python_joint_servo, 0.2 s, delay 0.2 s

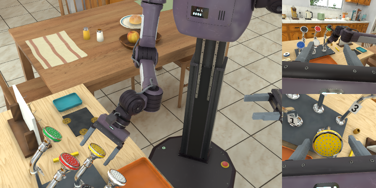R joints 16 2 -24 83 63 -55 144, 610 -246 169, 57 -42 -71, -19 -90 38, 92. L joints -28 90 -14 115 21 46 -113, 435 205 359, 39 -92 0, -92 -39 0, 71. Torso joints 832. Camera 1226 142 972, -74 -27 -62, -34 94 0
right.servo_j([0.281, 0.030, -0.422, 1.451, 1.097, -0.967, 2.508])
right.gripper.move(0.092)
left.servo_j([-0.484, 1.565, -0.238, 2.000, 0.373, 0.799, -1.981])
left.gripper.move(0.071)
torso.move(0.832)

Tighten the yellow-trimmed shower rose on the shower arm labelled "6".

right.servo_j([0.232, 0.033, -0.512, 1.616, 1.364, -0.992, 2.294])
right.gripper.move(0.105)
left.servo_j([-0.487, 1.571, -0.240, 2.001, 0.383, 0.799, -1.977])
